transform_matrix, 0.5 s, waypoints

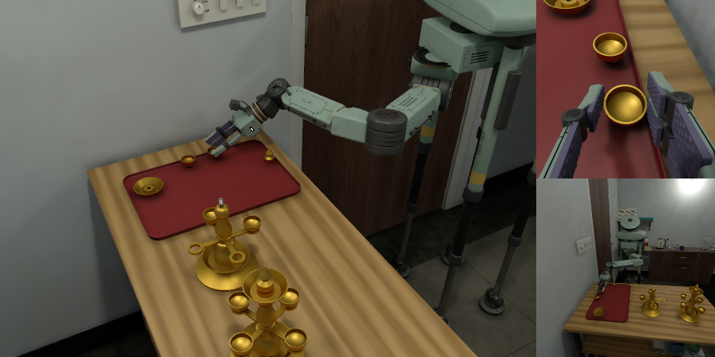R 849 -114 45, 82 -5 -57, -3 -100 5, 41. Base. Camera 1104 1181 915, -24 -76 -60, -95 32 -2
matrix: 0.575 -0.029 0.818 0.849 0.024 -0.998 -0.052 -0.114 0.818 0.049 -0.573 0.045; gripper: 0.041
base: 0.000 0.000 0.000

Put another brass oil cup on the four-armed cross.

matrix: 0.575 -0.029 0.818 0.849 0.024 -0.998 -0.052 -0.113 0.818 0.050 -0.573 0.057; gripper: 0.028
